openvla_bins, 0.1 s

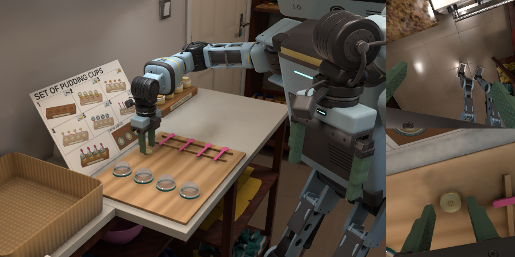R -155 59 1410, -2 90 44, 48 -38 79, 42. L 201 68 649, -2 90 43, -51 -38 77, 110. Base. Camera 1560, 2 -90 -43

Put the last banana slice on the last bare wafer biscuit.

128 131 130 128 128 128 97 128 128 128 128 128 128 255 128 128 128
